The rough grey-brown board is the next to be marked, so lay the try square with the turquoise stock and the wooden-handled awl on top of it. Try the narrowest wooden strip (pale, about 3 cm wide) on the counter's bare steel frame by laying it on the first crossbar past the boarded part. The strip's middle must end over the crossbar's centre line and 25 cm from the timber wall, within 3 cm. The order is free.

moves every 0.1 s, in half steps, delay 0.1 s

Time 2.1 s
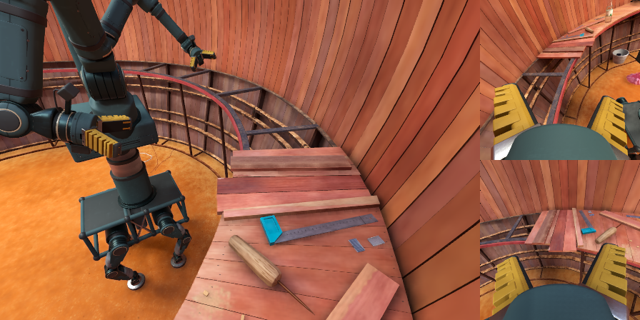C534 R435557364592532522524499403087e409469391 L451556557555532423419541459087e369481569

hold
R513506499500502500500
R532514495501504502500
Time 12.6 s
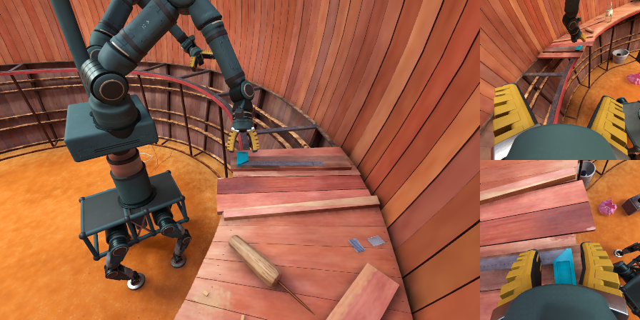C534 R502595411505579439400500493057e456488458 L451556557555532423418541459087e369481569

R505498394498476500500
R507500391499474498500
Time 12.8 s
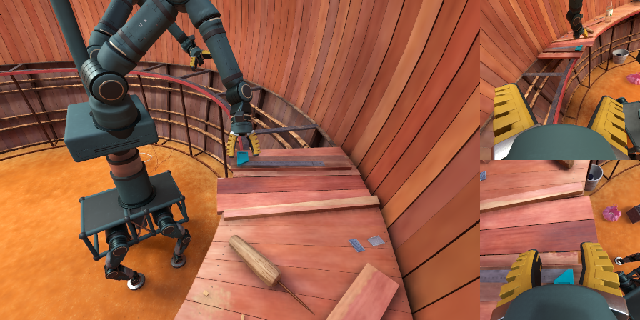C534 R503594400510579440401500484057e456486454 L450556557555532423419541459087e369481569

R505500390499472498500
R505500390498472500500
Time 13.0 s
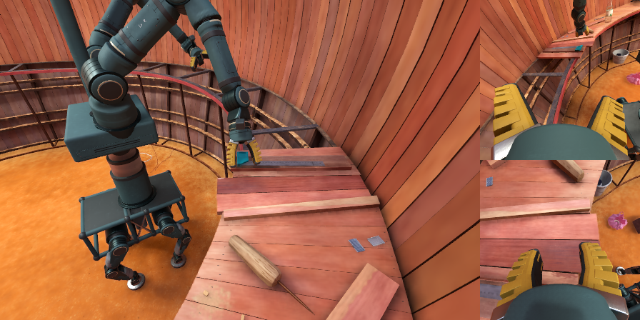C534 R503594388516579441403500474054e457487450 L451556557555532423419541459087e369481569

R507502393498472500500
R507502393499472498500e544564504
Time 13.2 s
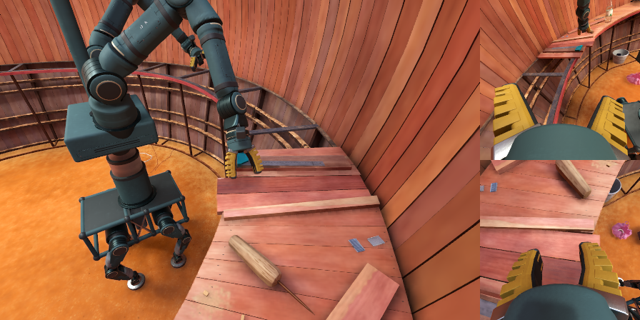C534 R504594376522579442407500464054e460490447 L450556557555532423419541459087e369481569

R505500390498472500500e547574493
R508498389497472497500e544570469
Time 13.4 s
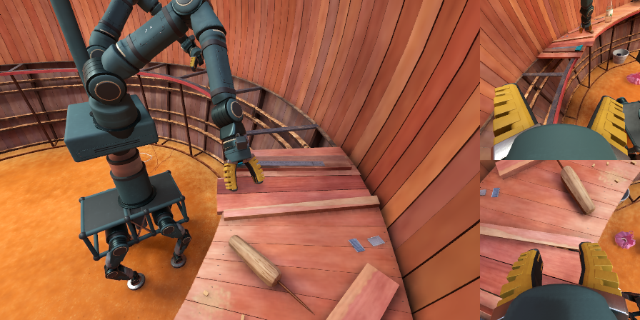C534 R504595364528578445411500455054e465496447 L451556557555532423419541459087e369481569

R507500393499472498500e536560445
R507500391499472498500e528552426
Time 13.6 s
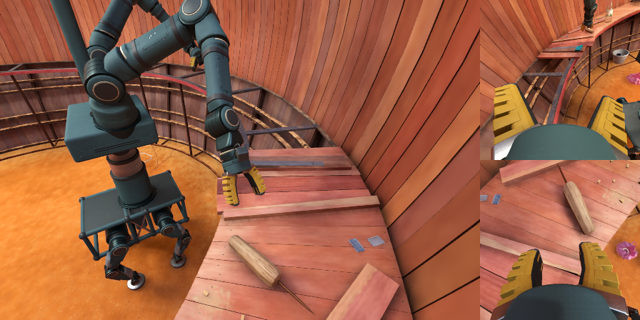C534 R505595352534578447416500446054e469503444 L451556557555532423419541459087e369481569

R507502399498476500500e519542420
R506502405498482500500e511536418
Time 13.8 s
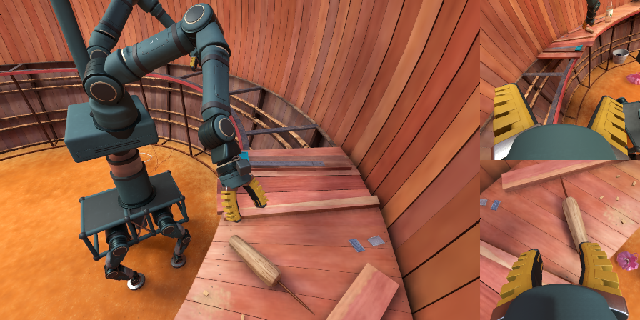C534 R506595340539578451422500438054e472509436 L451556557555532423419541459087e369481569

R503502425499490498500e505526435
R504500450499496498500e502518457
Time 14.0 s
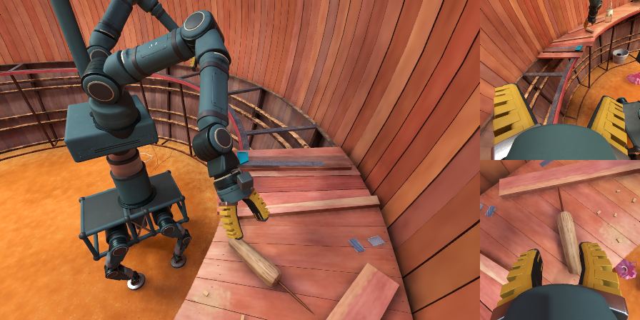C534 R506595330542577453426500433054e474513427 L451556557555532423419541459087e369481569

R504498476
R502500492
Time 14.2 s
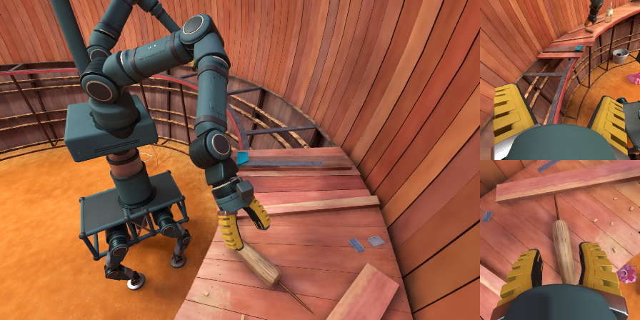C534 R507595326543577453426500432054e474515422 L451556557555532423419541459087e369481569

hold
hold
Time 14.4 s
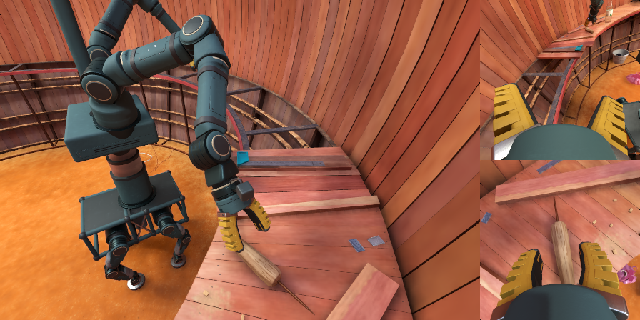C534 R507595326543577453426500432054e474515421 L451556557555532423419541459087e369481569

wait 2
R509516490500498500500
R520534478502496500500
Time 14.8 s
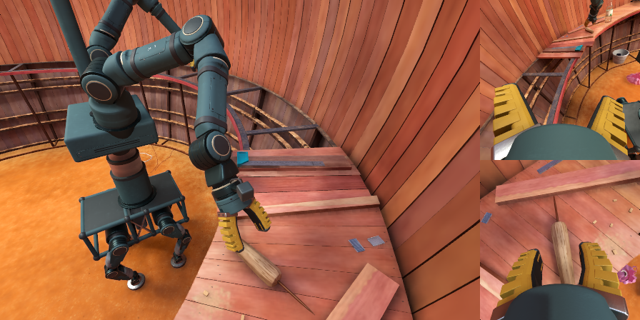C534 R507595326543577453426500432054e474515421 L451556557555532423418541459087e369481569

R523550473502496500500
R520556476500496500500e510558476
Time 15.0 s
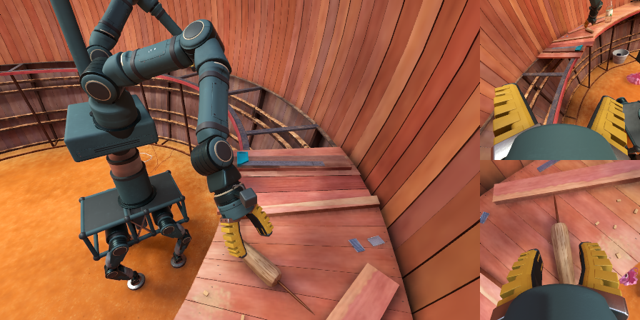C534 R509599323544577454427500431054e474519418 L450556557555532423419541459087e369481569

R512550484
R508536494
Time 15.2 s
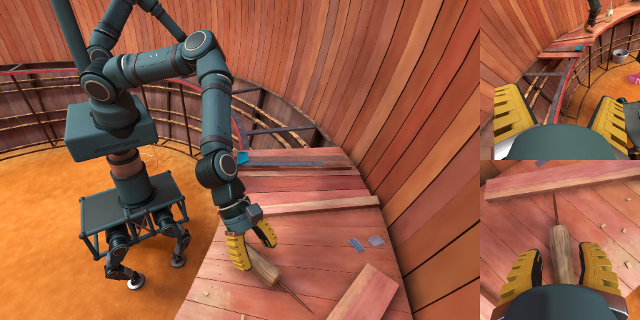C534 R511605321544577455428500430054e475525415 L451556557555532423419541459087e369481569

R502518499
R500506500
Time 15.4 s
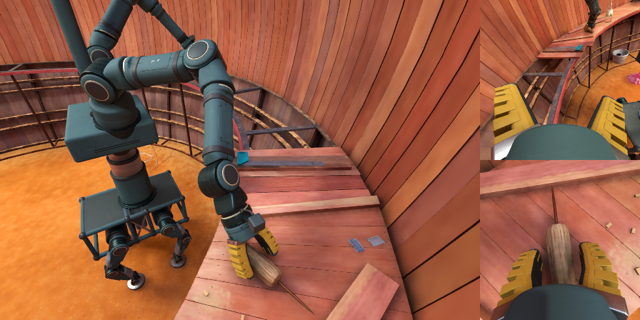C534 R512609320545577455429500430054e476529413 L451556557555532423418541459087e369481569

hold
hold
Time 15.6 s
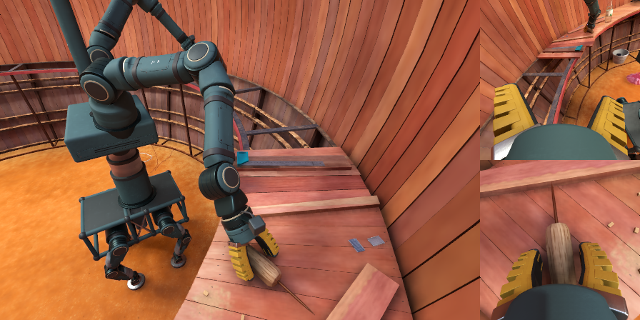C534 R512610320545577455429500430054e476529413 L451556557555532423419541459087e369481569

R498500500500500500460
R498500500500500500460
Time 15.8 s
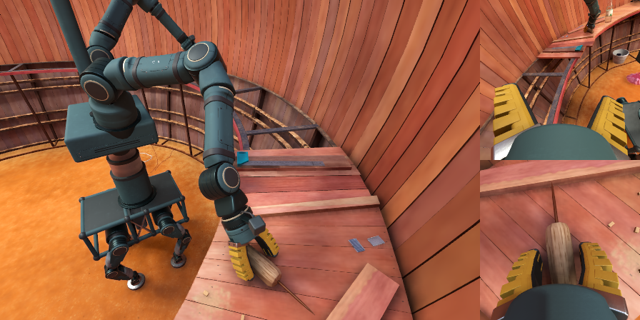C534 R512610320545577455429500430054e476529413 L451556557555532423419541459087e369481569

R500500500500500500460
hold
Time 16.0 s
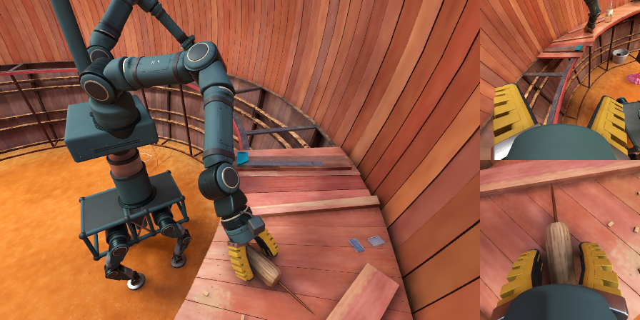C534 R512610320545577455429500430054e476529413 L451556557555532423419541459087e369481569

hold
R500500500500500500460
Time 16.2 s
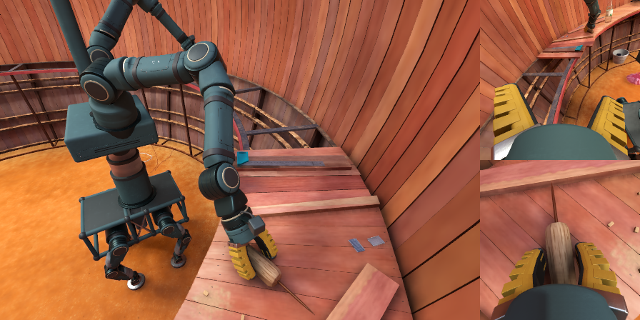C534 R512610320545577455429500430036e476529413 L451556557555532423419541459087e369481569

R500502500500500500490
R500504500500500500490
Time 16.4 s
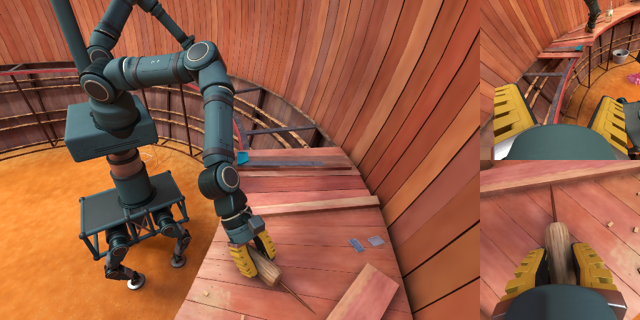C534 R512610320545577455429500430032e476529413 L450556557555532423419541459087e369481569

R500502500500500500490
R500490500500500500490
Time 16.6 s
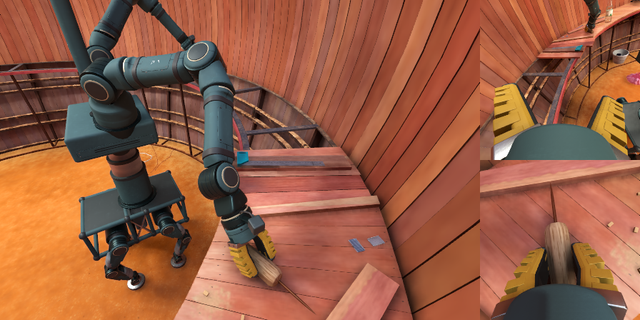C534 R512610320545577455429500430033e476529413 L451556557555532423419541459087e369481569

R500476500500500500490
R503458503500500500490
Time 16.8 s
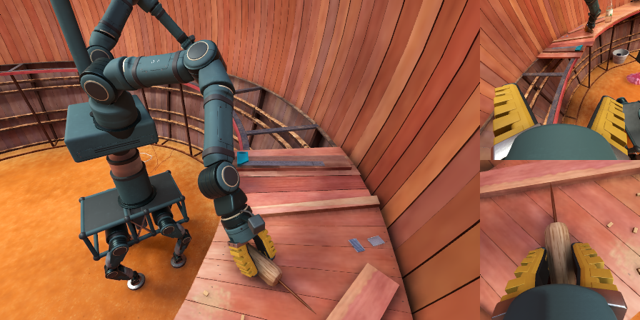C534 R512608320545577455429500430032e476529413 L451556557555532423418541459087e369481569

R504450509500500500490e494464515
R505452514500500500490
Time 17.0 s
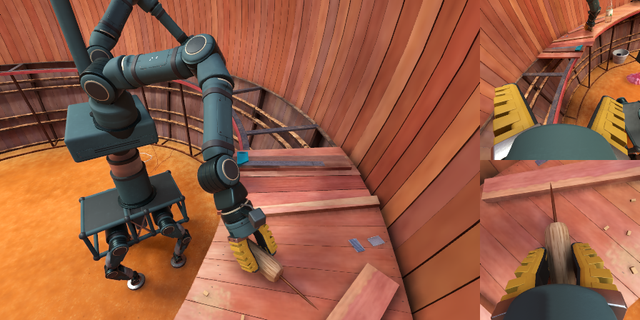C534 R512604320545577455429500430032e475525414 L451556557555532423419541459087e369481569

R505466514
R504482507
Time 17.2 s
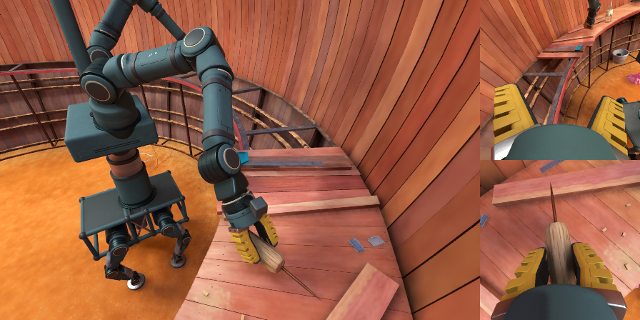C534 R513599322545577455429500430032e475521416 L451556557555532423418541459087e369481569

hold
hold
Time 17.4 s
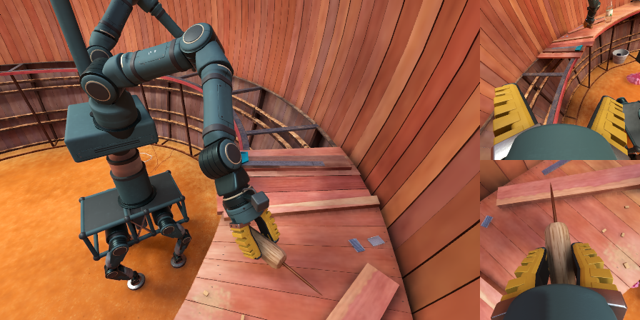C534 R513598322545577455428500430032e474519417 L451556557555532423419541459087e369481569

hold
hold
R509496521
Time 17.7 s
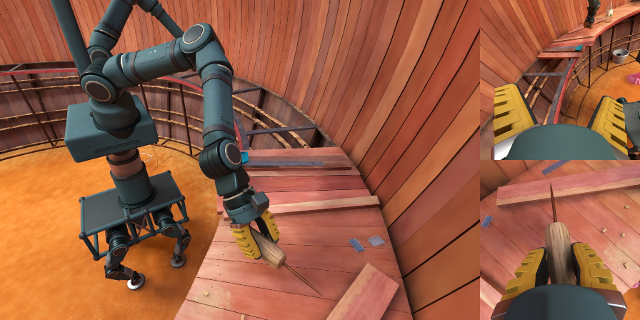C534 R513598322545577455428500430032e474519417 L451556557555532423419541459087e369481569

R520496546500496500500
R529494570500490500500e503484550
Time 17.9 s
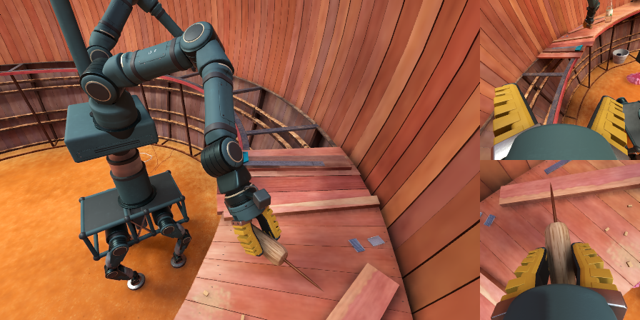C534 R514597324545577455429501430032e474519418 L451556557555532423419541459087e369481569

R535492586500484500500e502482560
R541492596500478502500e500480562
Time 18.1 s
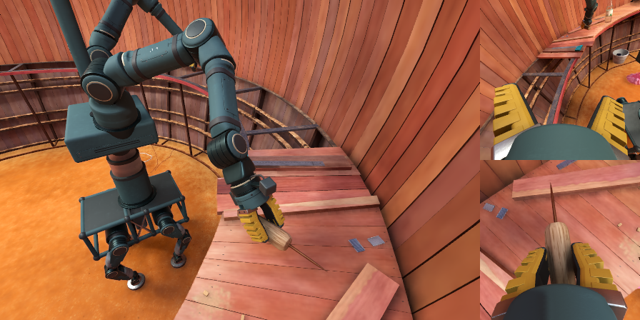C534 R518597334547577457432501426032e475517423 L451556557555532423419541459087e369481569

R542492598500472500500e497482557
R544494601500470500500
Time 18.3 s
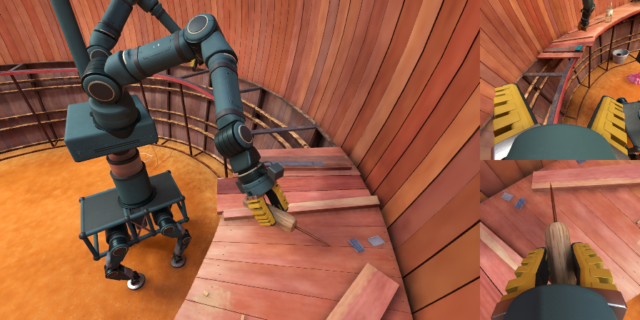C534 R523596345551577461439500420032e475515430 L451556557555532423419541459087e369481569

R542494600500470500500
R542494600500472500500e492486550
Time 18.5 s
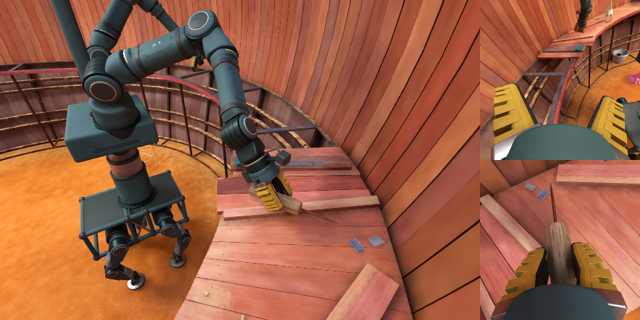C534 R527595356555577467449500414032e474513436 L451556557555532423419541459087e369481569

R542496600500472500500e492492550
R543500603500470500500e491494547
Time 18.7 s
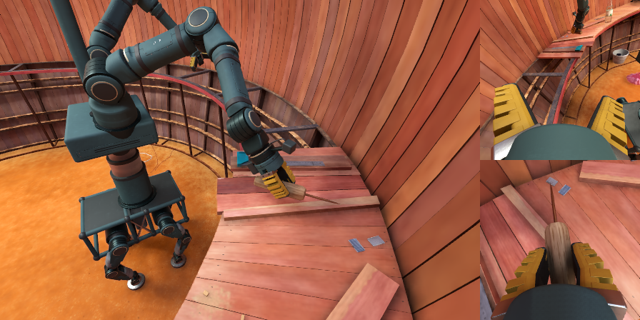C534 R532594367558577473458500409032e473511442 L451556557555532423419541459087e369481569

R542502602502470500500e492496541
R543500603502470500500e492498541
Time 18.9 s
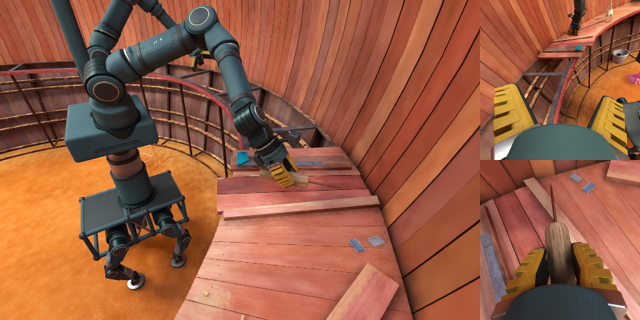C534 R535595375560577478466500406032e472510447 L451556557555532423419541459087e369481569

R542502600500472500500
R544506601500472500500
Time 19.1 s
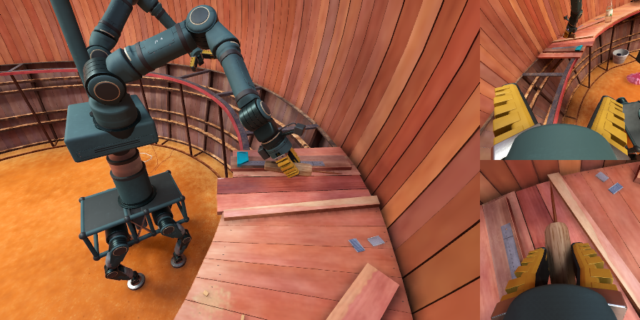C534 R541595389562577487480500402032e471510452 L451556557555532423419541459087e369481569

R543508603500472500500e494506534
R542512600500474500500e496514534
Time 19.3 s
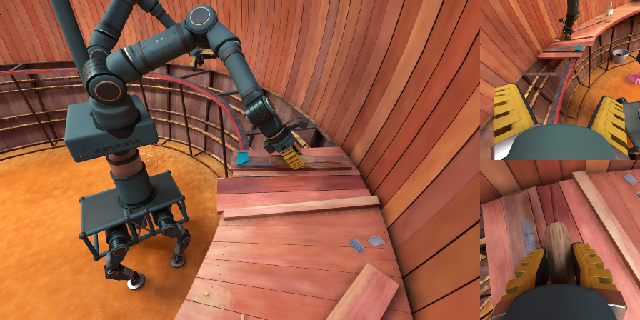C534 R546596400563577494490500401032e470510456 L451556557555532423419541459087e369481569

R540516598500480498500e498520534
R534526582500488498500e501526531
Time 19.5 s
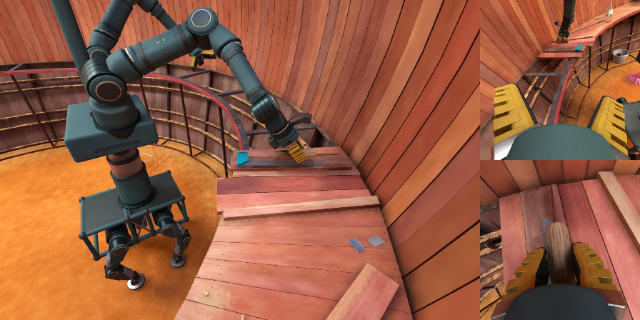C534 R551597411564577500499500400032e470511459 L451556557555532423419541459087e369481569

R526534562e503528523
R514536536502498500500e505528514
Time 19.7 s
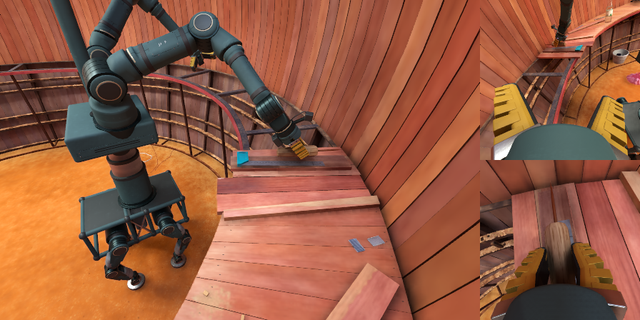C534 R554601420564577502503500400032e470514463 L451556557555532423419541459087e369481569

R505530515
R501518504500500500500
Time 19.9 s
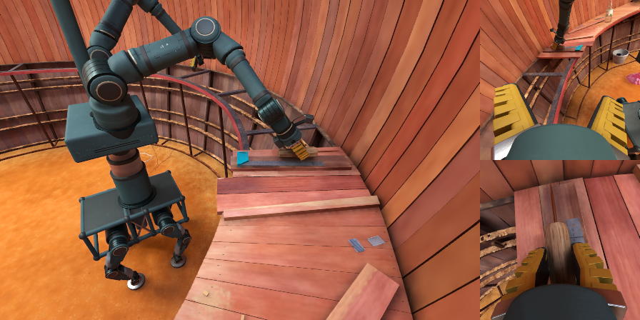C534 R556604423564577502503501400032e470517465 L451556557555532423418541459087e369481569

R500506500500500500521
hold
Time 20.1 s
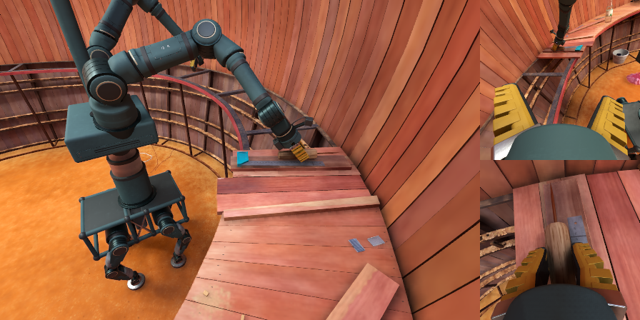C534 R556606423564577502503500400032e471519465 L451556557555532423419541459087e369481569

R500500498
hold
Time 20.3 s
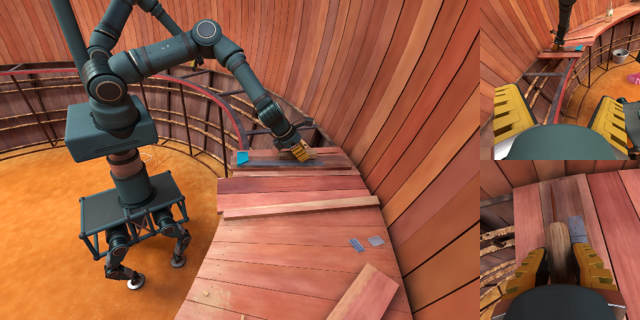C534 R556606423564577503503501400032e471519465 L451556557555532423419541459087e369481569

R500500500
hold
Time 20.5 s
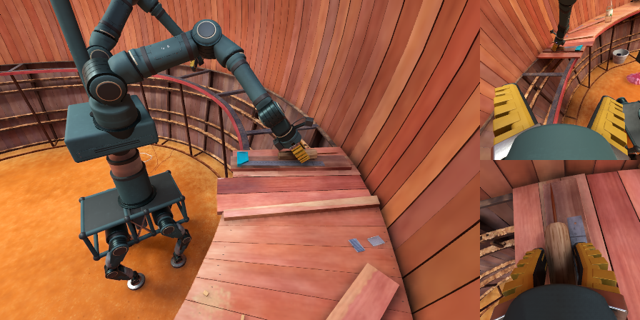C534 R556606423564577503503501400049e471519465 L451556557555532423419541459087e369481569

hold
hold
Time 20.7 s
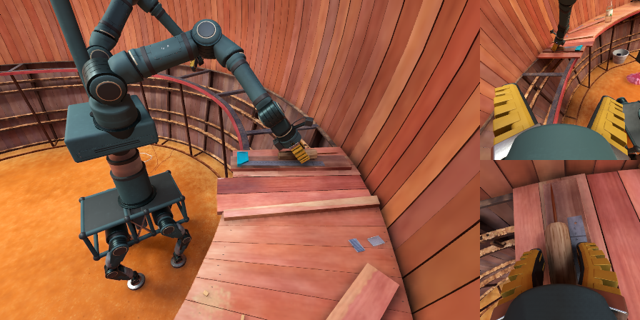C534 R556606423564577503503501400049e471519465 L451556557555532423419541459087e369481569

R500482500
R499462498
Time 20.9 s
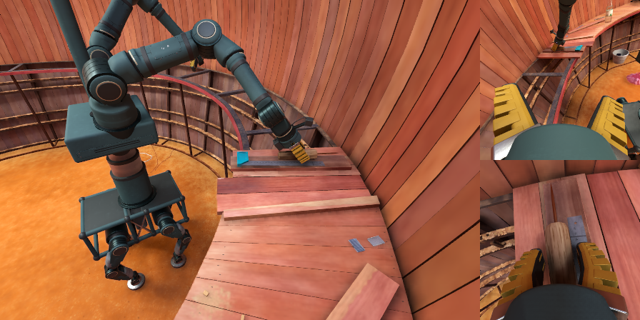C534 R556606423564577503503501400048e471519465 L451556557555532423418541459087e369481569

R494446482
R490440463e489460485
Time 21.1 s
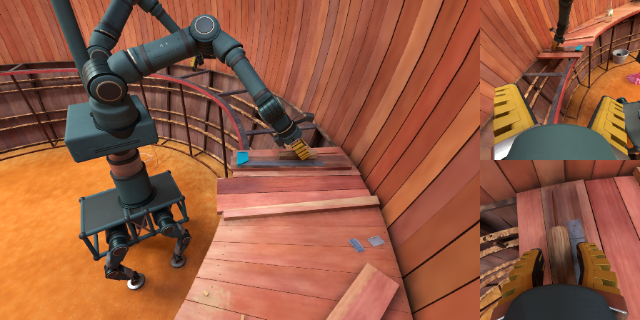C534 R556601422564577503503501400048e470516464 L451556557555532423418541459087e369481569

R484460437500498500500e499474471
R477482414500496500500e512490451
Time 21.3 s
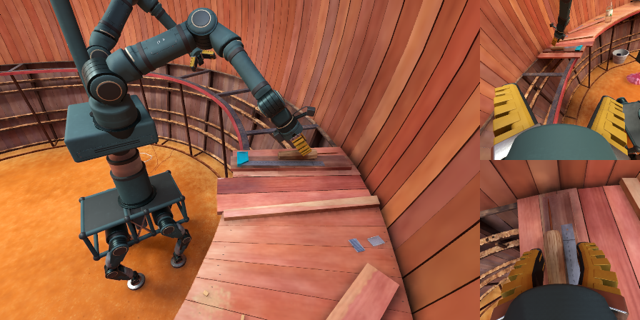C534 R554594418564577503504501400048e469512463 L451556557555532423419541459087e369481569

R474500403500494500500e515502444
R473504399500494500500e517506438
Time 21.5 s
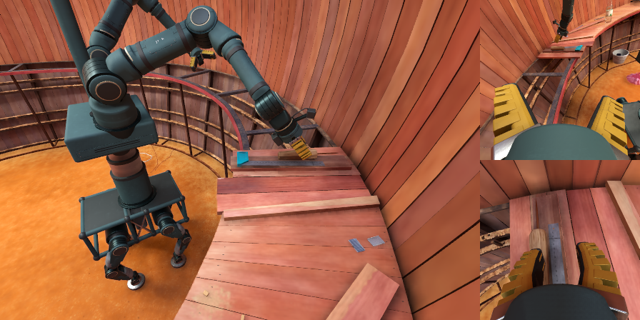C534 R552593408564577504505501400048e470510458 L451556557555532423419541459087e369481569

R472506401500494500500e517510436
R472506401500494500500e516514434
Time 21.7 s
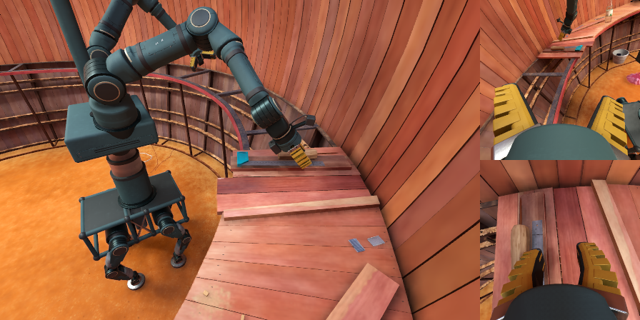C534 R548594396564577505508501400048e472511451 L451556557555532423419541459087e369481569

R474506403500494500500e514518433
R474506403500494500500e510518432
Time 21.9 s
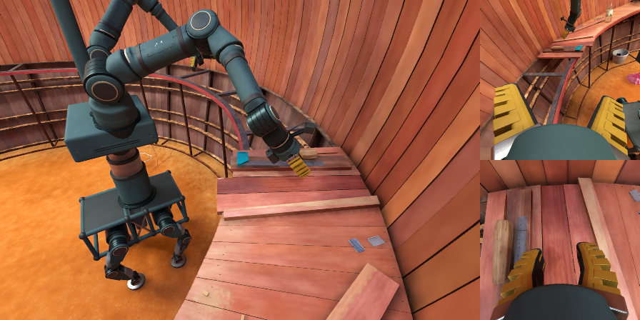C534 R545595386563577507510500400048e474512444 L451556557555532423419541459087e369481569

R475506408500494500500e508520432
R476506418e504518439
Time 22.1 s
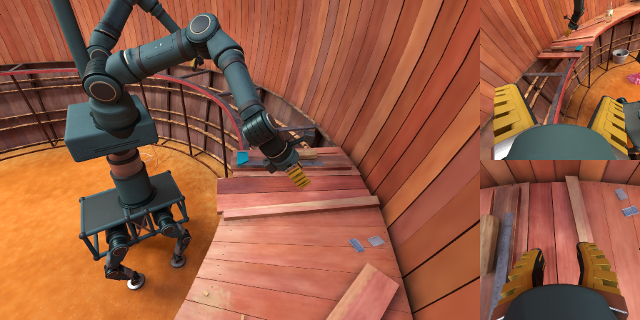C534 R542595375563577508512500401048e475514436 L451556557555532423419541459087e369481569

R482504438500498500500e502516455
R487502458
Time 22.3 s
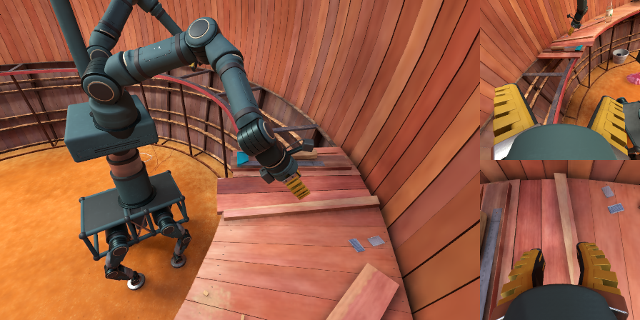C534 R540596367563577509513501401048e475517429 L451556557555532423419541459087e369481569

R495502478
hold
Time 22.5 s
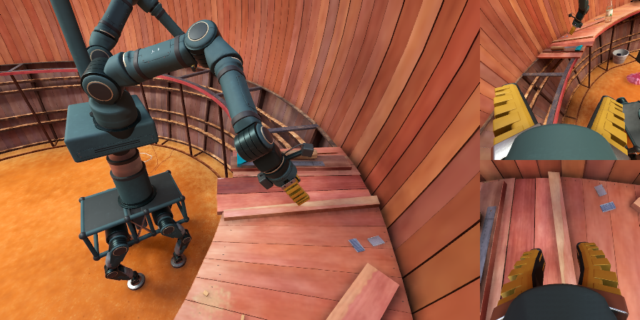C534 R539596363563577509514500401048e475518426 L451556557555532423419541459087e369481569

R500500500
hold
hold
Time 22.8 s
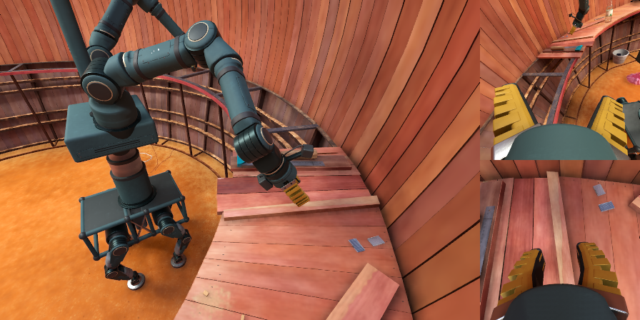C534 R539596363563577509514500401048e475518425 L451556557555532423418541459087e369481569

R512518501
R524536502
